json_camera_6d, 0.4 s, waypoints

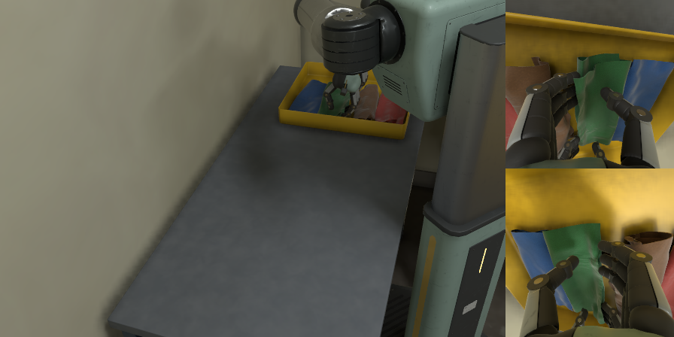R 345 -300 1912, -13 74 66, 93 32 -17, 32, tips 0 -26 145, 23 21 146, 0 23 146, -23 20 146. L 293 -205 1800, -12 74 66, -93 -31 18, 33, tips 0 26 145, 23 -23 147, 0 -25 147, -23 -25 147. Base. Camera 998, -7 -79 -61
{"right": {"position": [0.345, -0.300, 1.912], "rotation": [0.338, -0.598, 0.727, 0.933, 0.316, -0.173], "gripper": 0.032, "thumb": [0.000, -0.026, 0.145], "index": [0.023, 0.021, 0.146], "middle": [0.000, 0.023, 0.146], "ring": [-0.023, 0.020, 0.146]}, "left": {"position": [0.293, -0.205, 1.800], "rotation": [-0.337, 0.594, -0.730, -0.934, -0.310, 0.178], "gripper": 0.033, "thumb": [0.000, 0.026, 0.145], "index": [0.023, -0.023, 0.147], "middle": [0.000, -0.025, 0.147], "ring": [-0.023, -0.025, 0.147]}, "base": [0.000, 0.000, 0.000]}

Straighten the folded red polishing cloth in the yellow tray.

{"right": {"position": [0.351, -0.300, 1.909], "rotation": [0.338, -0.598, 0.727, 0.941, 0.228, -0.250], "gripper": 0.040, "thumb": [0.000, -0.031, 0.145], "index": [0.023, 0.028, 0.147], "middle": [0.000, 0.028, 0.146], "ring": [-0.023, 0.028, 0.147]}, "left": {"position": [0.300, -0.205, 1.797], "rotation": [-0.337, 0.594, -0.730, -0.941, -0.220, 0.256], "gripper": 0.040, "thumb": [0.000, 0.030, 0.145], "index": [0.023, -0.028, 0.146], "middle": [0.000, -0.029, 0.147], "ring": [-0.023, -0.028, 0.147]}, "base": [0.000, 0.000, 0.000]}
